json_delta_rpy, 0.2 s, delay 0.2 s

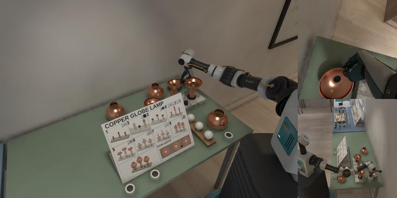R 365 -727 56, 56 10 -82, -81 -14 -57, 0, tips 15 39 124, 23 52 126, 6 51 125, -10 40 63, -21 39 57. Base. Camera 505 428 857, 7 -77 -64, -100 -6 -5

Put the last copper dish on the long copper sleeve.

{"arm": {"position": {"x": 2.1, "y": 2.0, "z": 45.9}, "rotation": {"roll": 0.1, "pitch": 0.0, "yaw": 14.8}, "ring": {"ring_x": 0.1, "ring_y": -0.1, "ring_z": -1.4}, "little": {"little_x": -0.2, "little_y": 0.0, "little_z": -1.2}}}
